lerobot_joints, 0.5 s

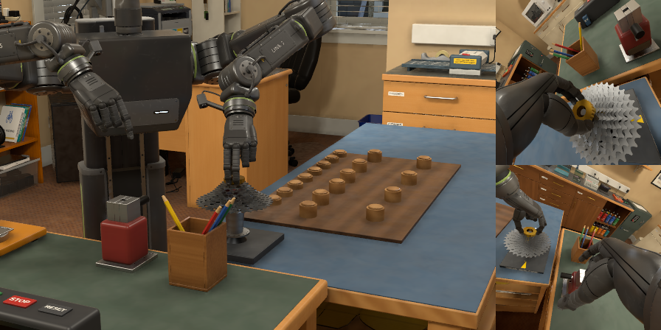R joints 109 56 -93 111 96 -59 40, 510 -134 247, -11 27 -96, 92 39 0, 48, tips 12 -2 105, 12 80 105, 5 37 62, -8 34 55, -18 32 50. L joints 120 32 -124 106 78 -44 58, 555 79 147, -1 1 -100, -92 38 2, 34, tips 13 -17 105, 20 -62 106, 5 -64 105, -8 -34 50, -18 -33 45. Torso joints 704. Base. Camera 1916 -416 557, -90 35 -26, 36 93 -1
{"right_j1.pos": 108.5, "right_j2.pos": 56.4, "right_j3.pos": -92.6, "right_j4.pos": 110.8, "right_j5.pos": 95.8, "right_j6.pos": -58.7, "right_j7.pos": 39.9, "right_grip.pos": 59, "right_thumb_x.pos": 12.4, "right_thumb_y.pos": -2.1, "right_thumb_z.pos": 104.8, "right_index_x.pos": 12.4, "right_index_y.pos": 80.2, "right_index_z.pos": 105.3, "right_middle_x.pos": 5.3, "right_middle_y.pos": 36.7, "right_middle_z.pos": 62.1, "right_ring_x.pos": -7.9, "right_ring_y.pos": 33.5, "right_ring_z.pos": 55.3, "right_little_x.pos": -17.6, "right_little_y.pos": 32.5, "right_little_z.pos": 49.8, "left_j1.pos": 120.0, "left_j2.pos": 32.3, "left_j3.pos": -124.4, "left_j4.pos": 105.5, "left_j5.pos": 78.3, "left_j6.pos": -43.6, "left_j7.pos": 57.8, "left_grip.pos": 42, "left_thumb_x.pos": 13.4, "left_thumb_y.pos": -16.7, "left_thumb_z.pos": 104.6, "left_index_x.pos": 20.0, "left_index_y.pos": -62.1, "left_index_z.pos": 105.8, "left_middle_x.pos": 5.2, "left_middle_y.pos": -63.6, "left_middle_z.pos": 105.3, "left_ring_x.pos": -7.9, "left_ring_y.pos": -33.9, "left_ring_z.pos": 50.3, "left_little_x.pos": -17.6, "left_little_y.pos": -33.1, "left_little_z.pos": 45.0, "t1.pos": 704.3, "forward.pos": 0.0, "left.pos": 0.0, "turn_left.pos": 0.0}

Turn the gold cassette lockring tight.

{"right_j1.pos": 108.6, "right_j2.pos": 56.2, "right_j3.pos": -92.6, "right_j4.pos": 110.5, "right_j5.pos": 95.9, "right_j6.pos": -58.8, "right_j7.pos": 39.8, "right_grip.pos": 59, "right_thumb_x.pos": 12.0, "right_thumb_y.pos": -1.8, "right_thumb_z.pos": 104.7, "right_index_x.pos": 12.4, "right_index_y.pos": 79.6, "right_index_z.pos": 105.2, "right_middle_x.pos": 5.3, "right_middle_y.pos": 36.7, "right_middle_z.pos": 62.2, "right_ring_x.pos": -7.9, "right_ring_y.pos": 33.5, "right_ring_z.pos": 55.4, "right_little_x.pos": -17.4, "right_little_y.pos": 32.5, "right_little_z.pos": 49.2, "left_j1.pos": 98.0, "left_j2.pos": 35.3, "left_j3.pos": -98.5, "left_j4.pos": 81.1, "left_j5.pos": 124.1, "left_j6.pos": -61.1, "left_j7.pos": -49.9, "left_grip.pos": 24, "left_thumb_x.pos": 12.1, "left_thumb_y.pos": -28.1, "left_thumb_z.pos": 101.7, "left_index_x.pos": 19.2, "left_index_y.pos": -55.0, "left_index_z.pos": 104.7, "left_middle_x.pos": 5.4, "left_middle_y.pos": -57.3, "left_middle_z.pos": 104.0, "left_ring_x.pos": -8.8, "left_ring_y.pos": -34.9, "left_ring_z.pos": 47.5, "left_little_x.pos": -17.7, "left_little_y.pos": -33.9, "left_little_z.pos": 44.0, "t1.pos": 703.2, "forward.pos": -0.1, "left.pos": 0.0, "turn_left.pos": 0.0}
